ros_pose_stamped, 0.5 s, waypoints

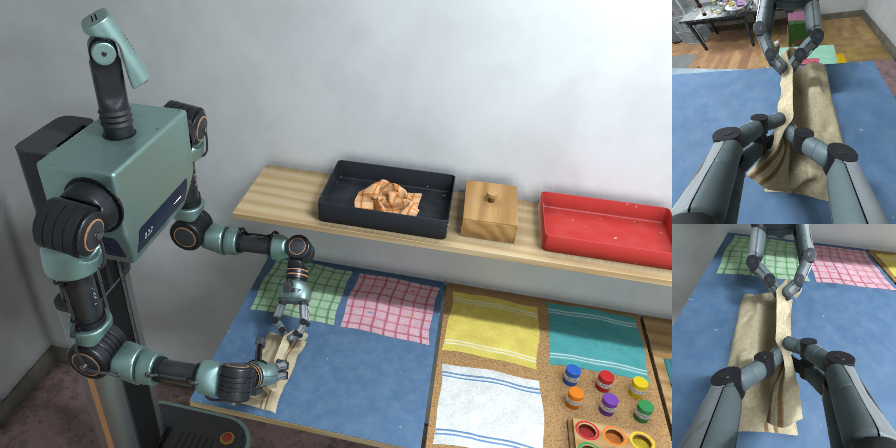R 396 -56 854, 8 78 -62, 99 1 15, 0, tips 0 -6 144, 12 6 145, -12 6 146. L 397 53 853, 9 -78 -62, -99 -1 -14, 0, tips 0 6 143, 12 -6 145, -12 -6 145. Base. Camera 759 -1010 1975, -19 80 -56, 97 24 2
right_pose: {position: {x: 0.3960, y: -0.0561, z: 0.8539}, orientation: {x: -0.610, y: -0.660, z: -0.352, w: 0.262}}
right_gripper: {position: 0.0000}
right_thumb: {thumb_x: 0.0000, thumb_y: -0.0064, thumb_z: 0.1438}
right_index: {index_x: 0.0115, index_y: 0.0064, index_z: 0.1455}
right_middle: {middle_x: -0.0115, middle_y: 0.0061, middle_z: 0.1457}
left_pose: {position: {x: 0.3966, y: 0.0530, z: 0.8526}, orientation: {x: 0.615, y: -0.656, z: 0.353, w: 0.258}}
left_gripper: {position: 0.0000}
left_thumb: {thumb_x: 0.0000, thumb_y: 0.0061, thumb_z: 0.1432}
left_index: {index_x: 0.0115, index_y: -0.0063, index_z: 0.1451}
left_middle: {middle_x: -0.0115, middle_y: -0.0060, middle_z: 0.1449}
base: {forward: 0.0000, left: 0.0000, turn_left: 0.000}

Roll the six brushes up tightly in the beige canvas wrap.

right_pose: {position: {x: 0.3662, y: -0.0568, z: 0.8754}, orientation: {x: -0.581, y: -0.655, z: -0.400, w: 0.270}}
right_thumb: {thumb_x: 0.0000, thumb_y: 0.0007, thumb_z: 0.1405}
right_index: {index_x: 0.0115, index_y: 0.0010, index_z: 0.1433}
right_middle: {middle_x: -0.0115, middle_y: 0.0006, middle_z: 0.1435}
left_pose: {position: {x: 0.3675, y: 0.0530, z: 0.8743}, orientation: {x: 0.585, y: -0.654, z: 0.398, w: 0.266}}
left_gripper: {position: 0.0002}
left_thumb: {thumb_x: 0.0000, thumb_y: 0.0008, thumb_z: 0.1407}
left_index: {index_x: 0.0115, index_y: -0.0021, index_z: 0.1434}
left_middle: {middle_x: -0.0115, middle_y: -0.0018, middle_z: 0.1433}
